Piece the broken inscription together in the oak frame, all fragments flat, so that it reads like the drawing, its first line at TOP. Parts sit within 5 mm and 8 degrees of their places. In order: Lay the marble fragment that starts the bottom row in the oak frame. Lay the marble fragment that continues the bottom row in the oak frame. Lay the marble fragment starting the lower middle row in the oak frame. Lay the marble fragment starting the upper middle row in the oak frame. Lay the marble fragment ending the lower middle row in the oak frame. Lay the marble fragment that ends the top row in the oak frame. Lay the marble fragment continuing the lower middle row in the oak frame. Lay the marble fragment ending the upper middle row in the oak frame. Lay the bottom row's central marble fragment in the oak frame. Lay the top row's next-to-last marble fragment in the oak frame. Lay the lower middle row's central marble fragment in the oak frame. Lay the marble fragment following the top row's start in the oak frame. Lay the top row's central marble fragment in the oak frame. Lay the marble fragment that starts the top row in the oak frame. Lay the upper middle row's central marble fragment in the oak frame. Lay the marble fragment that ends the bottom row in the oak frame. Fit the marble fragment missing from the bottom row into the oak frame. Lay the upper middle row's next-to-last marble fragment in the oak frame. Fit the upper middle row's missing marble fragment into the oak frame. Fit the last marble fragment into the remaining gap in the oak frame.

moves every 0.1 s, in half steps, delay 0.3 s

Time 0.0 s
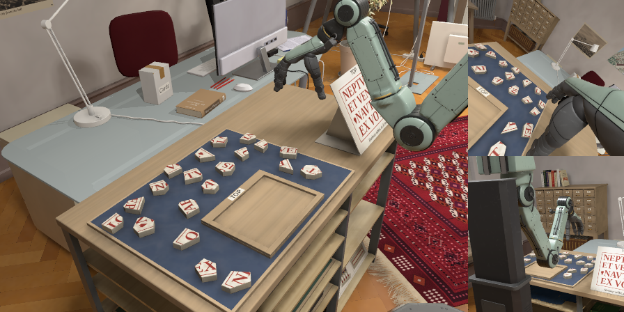C533 R540629523500600500416500554115t519487648i527625649m505626650r484626645e610639479

hold
B495500500
B484500500
B470500500
B461500500
B458500500
B464500500
B476500500
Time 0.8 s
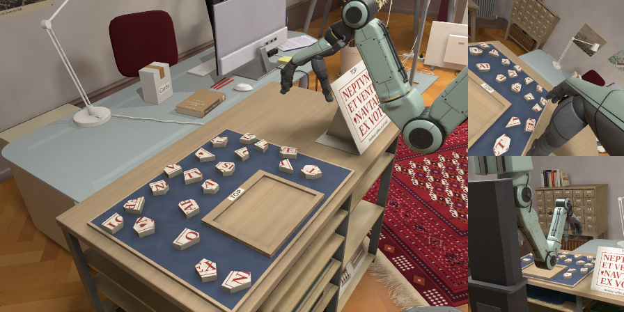C533 R547629519501600500416501554115t519487648i527625649m505626650r484626645e616639475

B491500500
B499500503
B501500510
B501500517
B500500524
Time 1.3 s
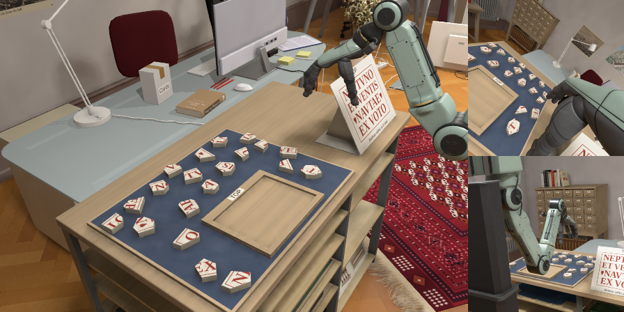C533 R559629511500600500416500554115t519487648i527625649m505626650r484626645e629639467

R501498496 B499500529
B500500535
B500500541
B500500546
B500500550
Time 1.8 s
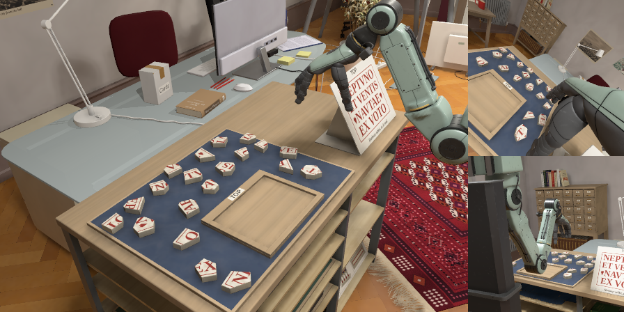C533 R552629500500600500412500547115t519487648i527625649m505626650r484626645e626639463

R501498496 B500500554
B500500559
B500500562
B500500563
B500500565
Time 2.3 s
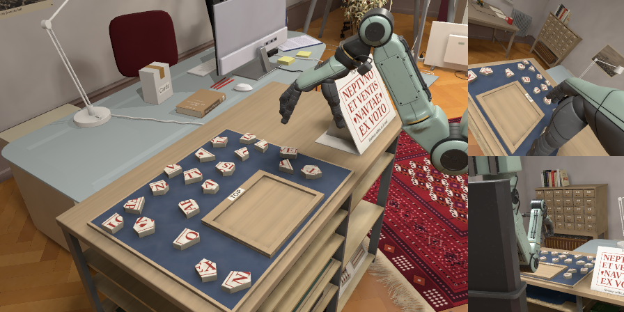C533 R541629474500600500404500529115t519487648i527625649m505626650r484626645e621639452

B500500567
B500500568
B500500568
B500500567
B500500566
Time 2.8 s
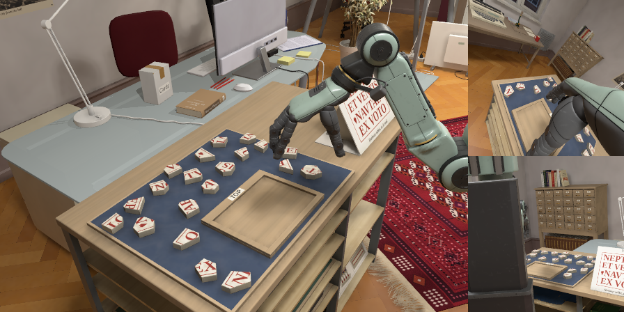C533 R534629438500600500400500504115t519487648i527625649m505626650r484626645e617639437

B500500563
B500500561
B500500558
B500500555
B500500550
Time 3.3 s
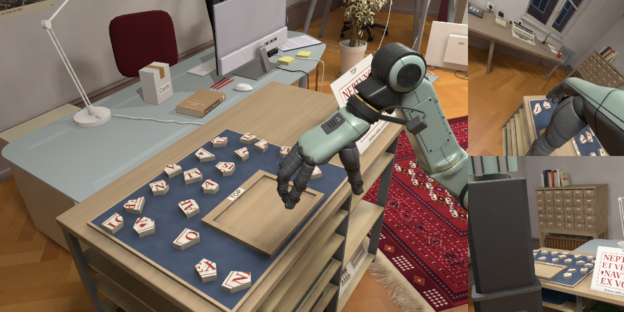C533 R536629400500600500402500479115t519487648i527625649m505626650r484626645e617639420

B500500546
B500500541
R500500502 B500500535
B500500529
R500500502 B500500523
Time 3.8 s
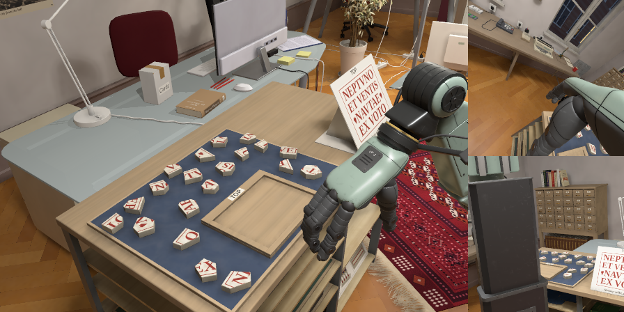C533 R545629372500600500408500460115t519487648i527625649m505626650r484626645e620639407

B500500517
R500500502 B500500510
B501500504
B505500501
B514500500
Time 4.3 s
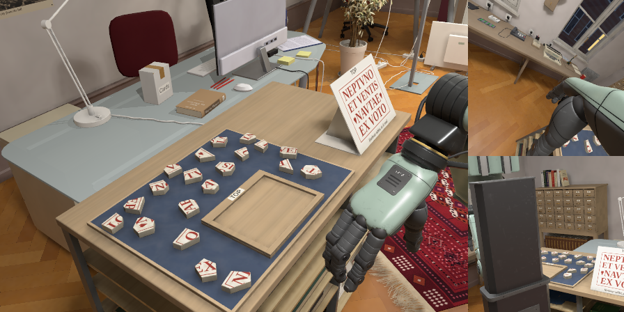C533 R551629360500600500412500452115t519487648i527625649m505626650r484626645e623639401

B524500499
B533500499
B541500500
B547500500
B552500500
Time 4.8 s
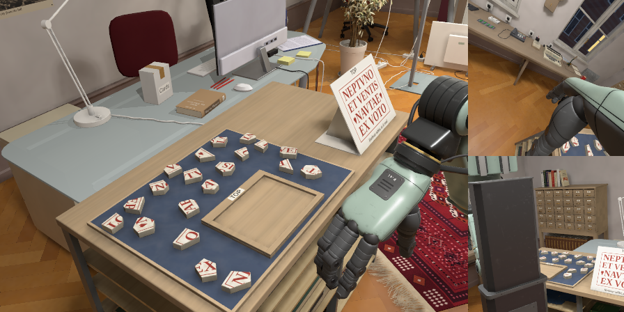C533 R545628356500600500413500451115t519487648i527625649m505626650r484626645e618639398

B557500500
R498500500 B559500500
B559500499
B557500499
B554500500
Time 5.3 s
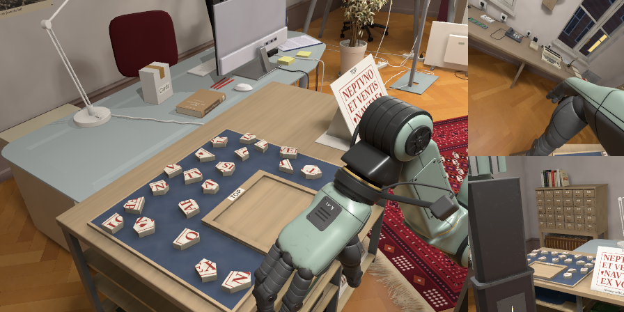C533 R520629342500600500413500451115t519487648i527625649m505626650r484626645e595639385

B548500500
B542500500
B535500500
B527500500
B517500500
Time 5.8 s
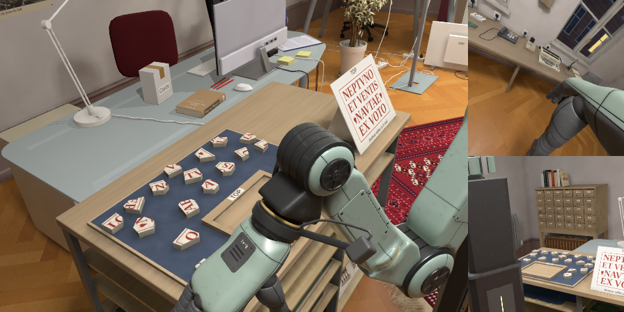C533 R493629328500600500412500452115t519487648i527625649m505626650r484626645e568639370

hold
B501500496
B499500489
B500500481
B500500473
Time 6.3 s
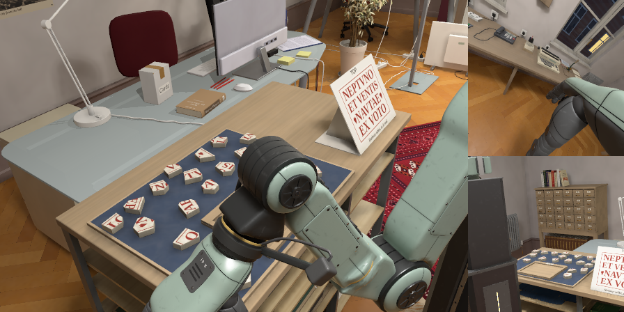C533 R484629323500600500412500452115t519487648i527625649m505626650r484626645e556639364

R496502501 B500500465
B500500458
B500500453
R501498502 B500500447
B500500443
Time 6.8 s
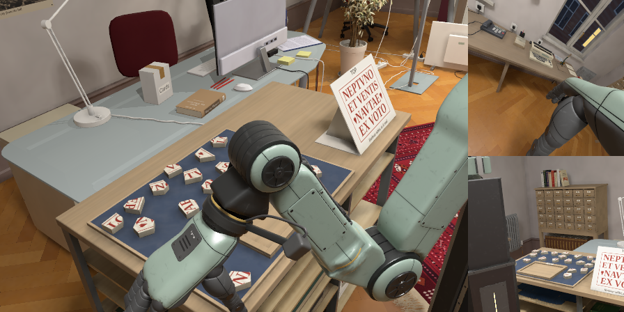C533 R478629336500600500408500461115t519487648i527625649m505626650r484626645e555639369

B500500439
B500500437
B500500435
B500500435
B500500435
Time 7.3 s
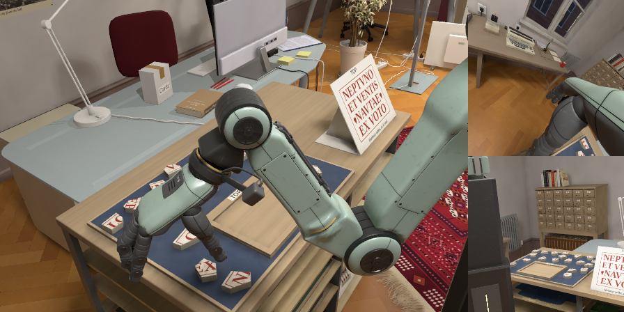C533 R469629368500600500402500481115t519487648i527625649m505626650r484626645e551639382

R500500500 B500500437
B500500439
B500500443
B500500448
B500500453
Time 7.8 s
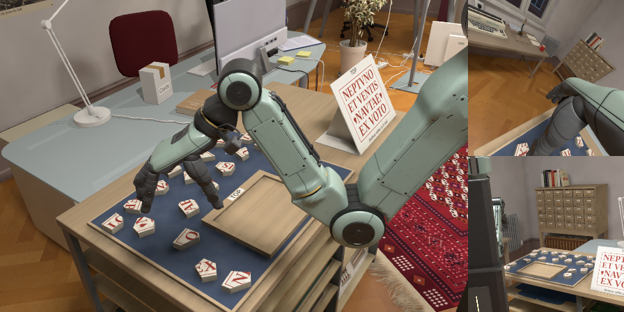C533 R468629404500600500400500506115t519487648i527625649m505626650r484626645e550639398

B500500459
B500500466
R499500498 B500500474
B500500482
B500500489
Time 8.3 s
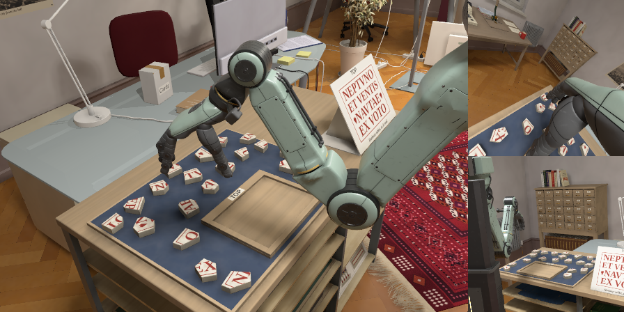C533 R473629431500600500403500524115t519487648i527625649m505626650r484626645e553639411

R500500498
hold
hold
hold
hold
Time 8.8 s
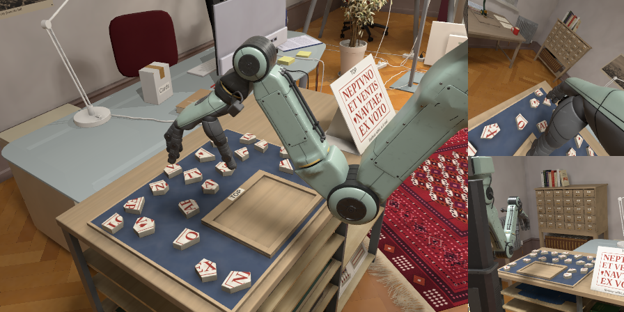C533 R475629438500600500404500529115t519487648i527625649m505626650r484626645e554639414

Ri498500500m500485500r500494501
Ri495500500m500453488r500468498
Ri493500499m502433460r501430472
Rm503446443r503431442
Rm503474454r506460442
Rm501494477r503490465
Rm500499493r499498489
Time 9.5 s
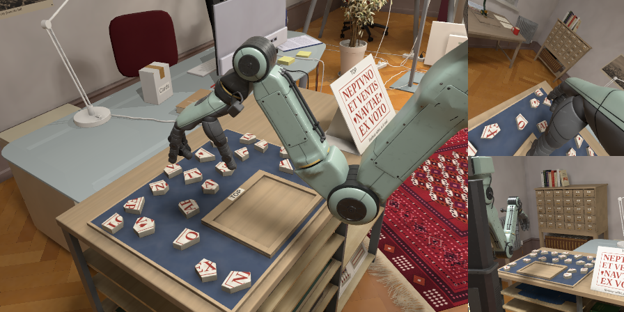C533 R475629438500600500404500529095t519487648i523625649m505579637r481589642e554639414

Rr500500494
hold
R501500502t500502501i499492502
R502500507500502500500t500505501i499488502r500500499
R505502514500508500500t500508501i500486501
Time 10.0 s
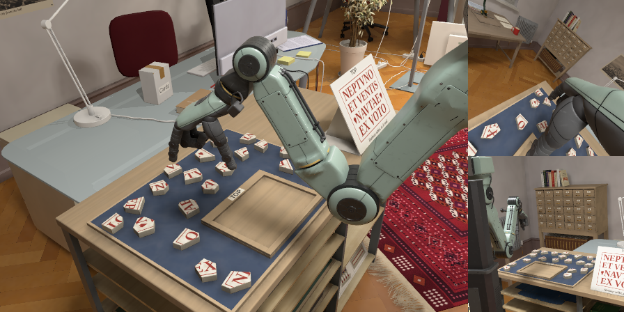C533 R475629438500600500404500529083t520487647i520625648m508553590r487548583e554639414

R511504531500520500500t500510501i500488500
R520508554500532500500t500510501i500490500
R529516583500546500500t500507500i500490500
R538522608500560500500t500505499i500489500
R544528622500568500500t500503498i500490500
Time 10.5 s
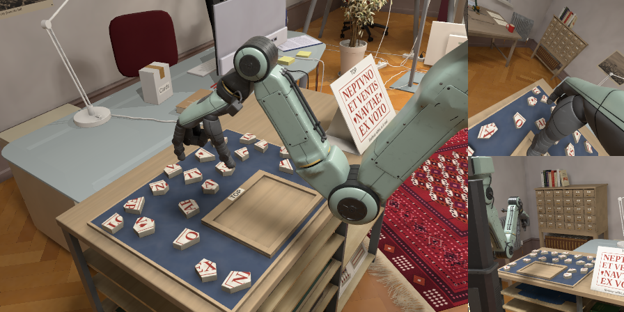C533 R476629442500600500407500536068t520494648i520609650m508553590r487548580e555639415

R545536628502572499500t500506499i500495500
R545542628502574499500t500508500i500497500
R545546628502574499500t500510500
R546550631502574499500t500511500
R544552630502572499500t500504500i501495500
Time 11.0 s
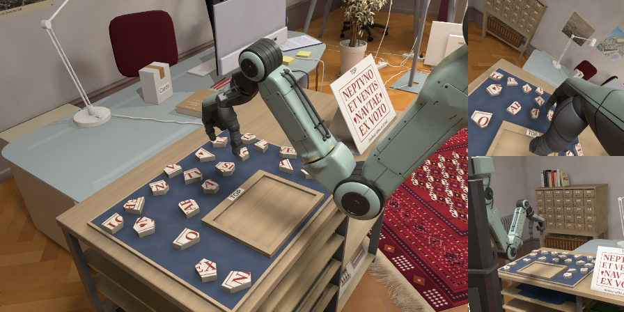C533 R486636471500600499441501581050t520505649i519595650m508553589r487548580e559640420

R543550628504572499500t501514499i502483498m500500497r500500497
R544546624504570499500t500501500i499500500m500499500r499500500
R540538613502564499500t499502500i499505500m500500501r500500501
R535530601502558499500t499497500
R531524592502554499500
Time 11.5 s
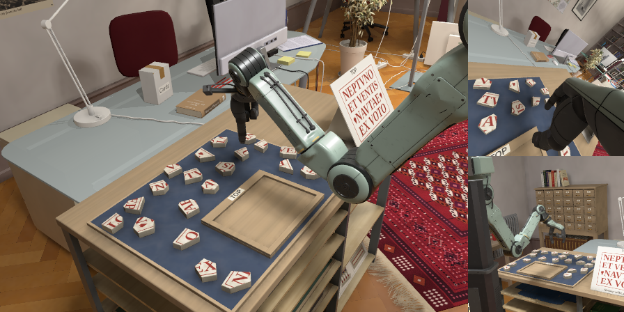C533 R498650507500600499507501600034t520517649i520588650m508553589r487548579e557636430

R528520581502546500500
R526516572502540500500
R525514568502538499500
R520516562502536499500
R517518556502530500500
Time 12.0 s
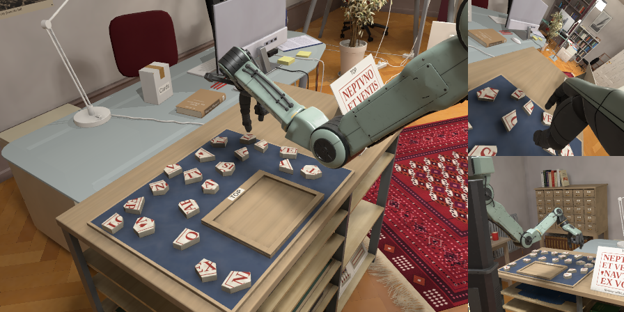C533 R508658534500600499557501582035t519519648i519593650m508553590r487548580e550625447

R514518543502524500500
R510512525502516500500
R505506512
R501500502500502500500
R500500500
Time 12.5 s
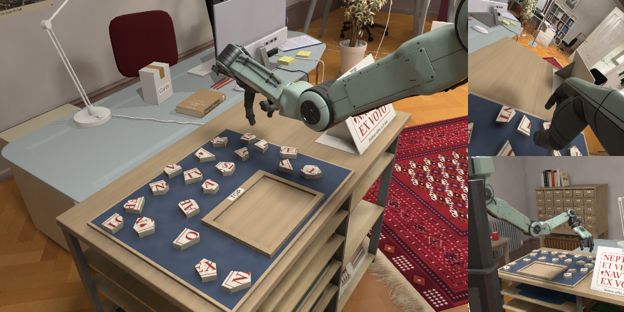C533 R514663550500600500580500560035t519519648i519593650m508553590r487548580e545609461

hold
hold
R500502500
R500512498e500518498
R500530498e500536498
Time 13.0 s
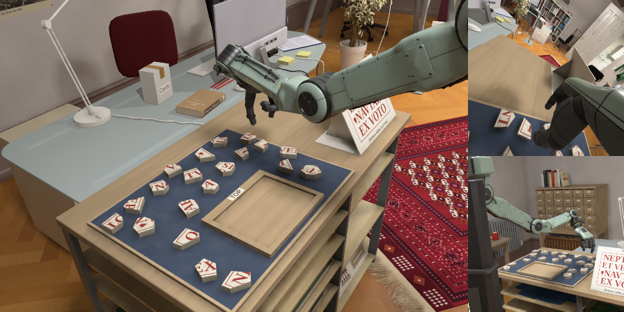C533 R514664552500600500582500558035t519519648i519593650m508553590r487548580e545607463

R500544500e500546498
R498550501e500544498
R500550500e500544498
R500544498e500544498
R500530500e500542498
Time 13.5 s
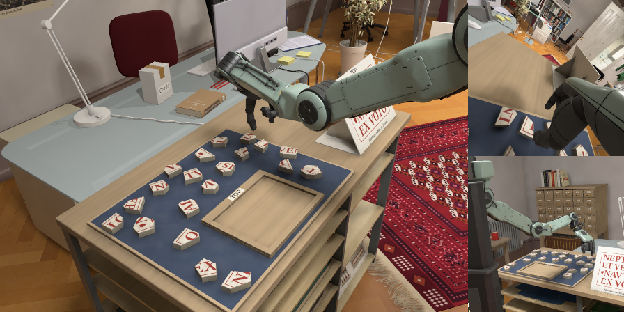C533 R514670552500600500582500558035t519519648i519593650m508553590r487548580e545613463

R500514500
hold
hold
hold
hold
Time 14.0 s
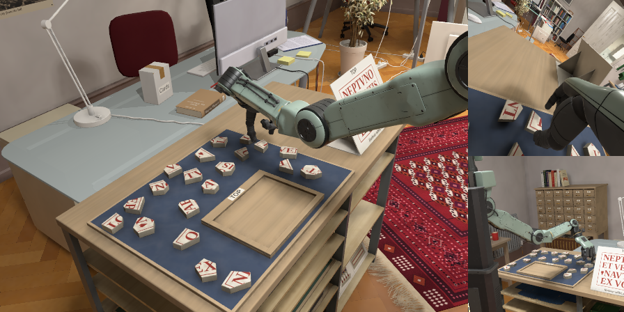C533 R514680552500600500582500558035t519519648i519593650m508553590r487548580e545624463

R498508500500498500500
R498516500500496500500
R498524500
R500528500
R500524500
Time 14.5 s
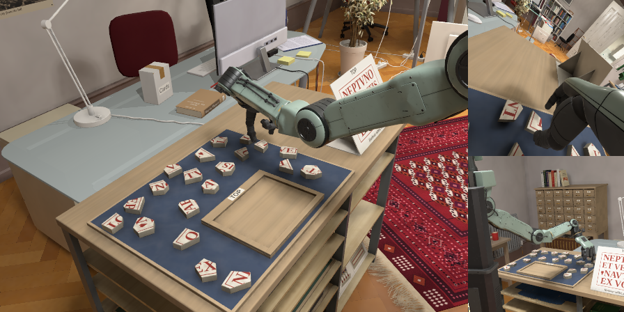C533 R514681552500600500581500558035t519519648i519593650m508553590r487548580e545623463

R500520500
R500514500
R500508500
hold
hold
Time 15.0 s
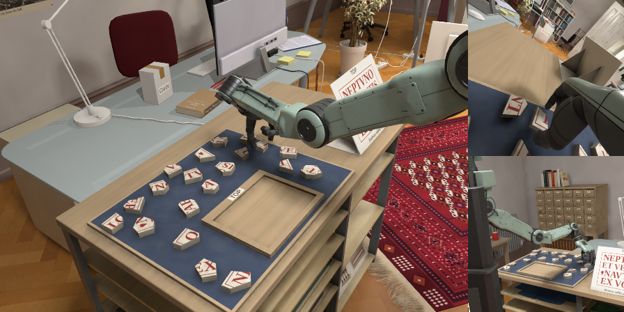C533 R514687552500600500581500559035t519519648i519593650m508553590r487548580e545623463

hold
R500502498
R500506498
R500508500
R500508500
R500508500
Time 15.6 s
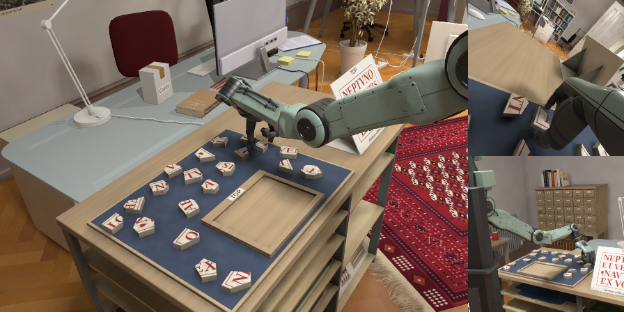C533 R514689552500600500581500559035t519519648i519593650m508553590r487548580e545623463

R500508500
R500508500
R500508500
R500510500
R500500500
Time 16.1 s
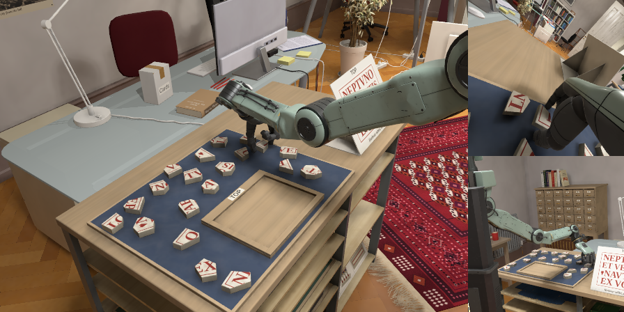C533 R514691552500600500581500559035t519519648i519593650m508553590r487548580e544623463

hold
R500500502500500500500
R500500500
hold
hold
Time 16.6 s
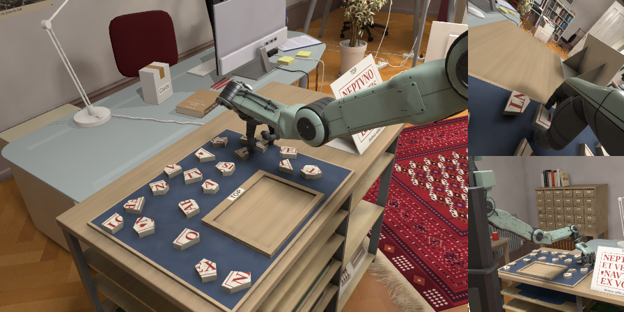C533 R514691552500600500581500559035t519519648i519593650m508553590r487548580e544623463

R498496500500498500500t500502500i500499500
R499492498t500503500i500498500r500500499
R499492498500498500500t501508500i501493500m500500498r500500497
Rt501514498i501486498m500499496r500500496
Rt500501500i500499500m500500501r500500501
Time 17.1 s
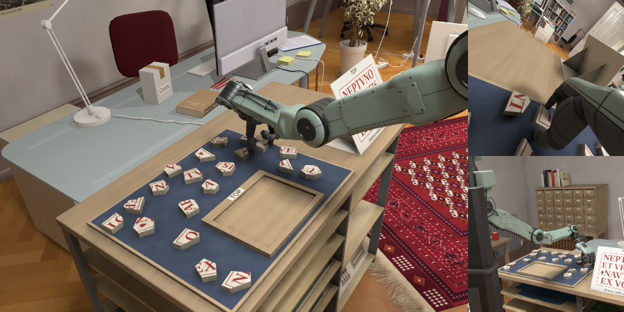C533 R514691552500600500580500560034t519520648i519593650m508553590r487548580e544623463

Rt499499501i499500501m500500502r500500502
Rt500501500i500498500m500500502r500500502
Rt501510498i501488498m500500497r500500497
Rt501519496i502481496m500500496
Rt500501500i499500500m500500501r500500501
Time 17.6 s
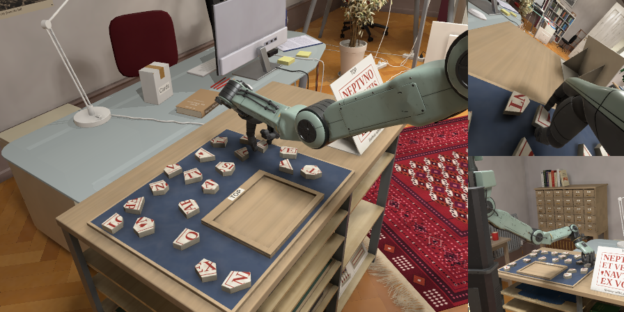C533 R514690552500600500580500560026t519525649i520588650m508552589r487548579e545624463

Rt500507499i501495499m500500501r500500501
Rt501514497i502488497m500500497r500501497
Rt501516497i502484497m500500496r500500496
Rt501516497i502484497m500500496
Rm500500496r500500497
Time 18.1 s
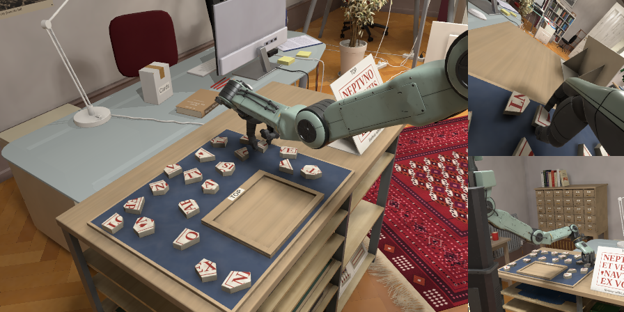C533 R514690552500600500580500560020t519529648i520584649m508552588r487548578e545624463

Ri502484496r500500497
Rm500500496r500501497
Rt502517496m500500496r500501497
hold
Rm500501497r500501497
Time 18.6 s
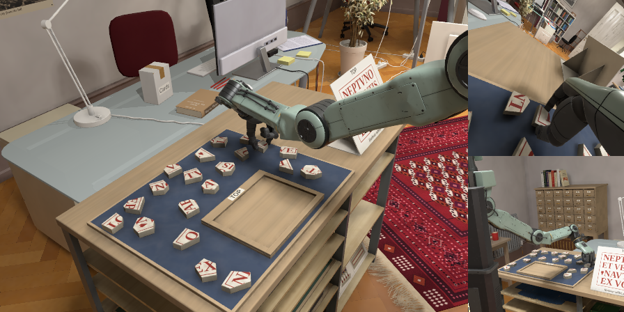C533 R514690552500600500580500560019t519529648i520583650m508552581r487549572e545624463

hold
hold
R500494500m500501499r499501499
R500488500
R500470500
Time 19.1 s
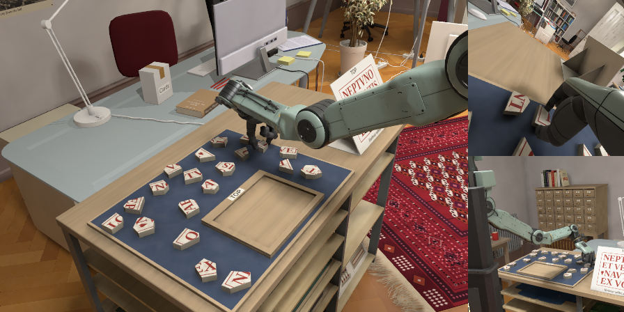C533 R514690552500600500580500560019t519530648i520583650m508553576r487550568e545624463

R499456498
R498450489500496500500
R499454479500490500500
R499472463500484500500
R498488448500478500500
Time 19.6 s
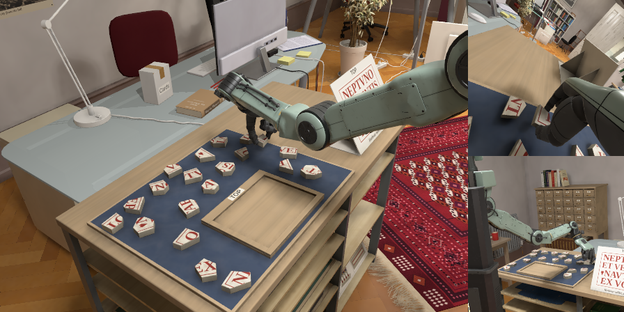C533 R513683551500600500580500561020t519530648i520583650m508554576r486551568e545625462

R498496442500474500500
R498498432500470500500
R499500421498466500500
R499502418498466500500
R497502411500462500500
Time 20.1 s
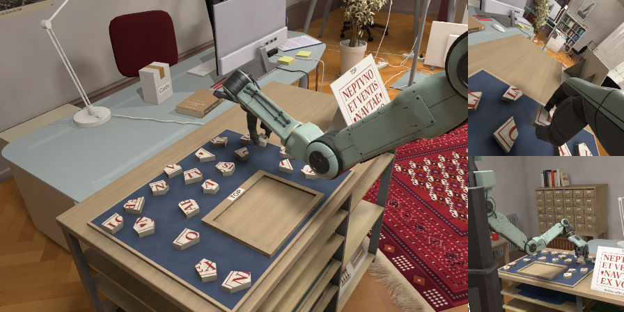C533 R513677539500600501566500575020t519530648i520583650m508554575r486551568e550638451

R497502403500456500500
R495500394498452500500
R496500380498448500500
R495502369498444500500
R496502365498440500500
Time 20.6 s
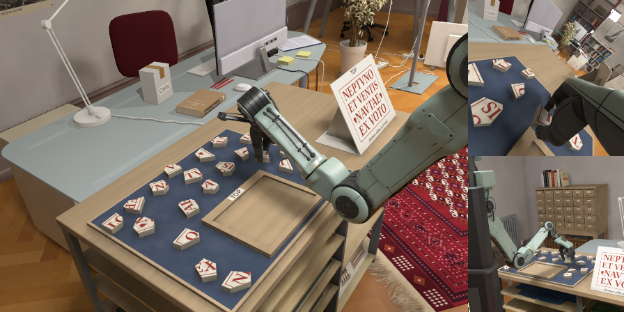C533 R513677514500600501534499594020t519530648i520583650m508554575r486551568e562654431

R494500363498440500500
R494500365498440500500
R494502365498440501500
R495502367496442501500
R496504373496444499500
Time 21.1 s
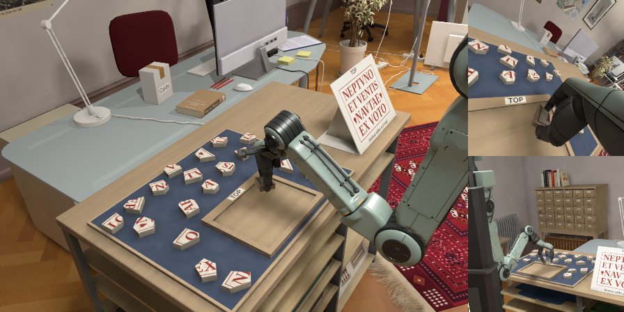C533 R512677477500600501479499598020t519529648i520583650m508554575r486551568e581664408

R495506392496452499500
R496512417496462501500
R494520447498476501500
R496522472498488501500
R498518489
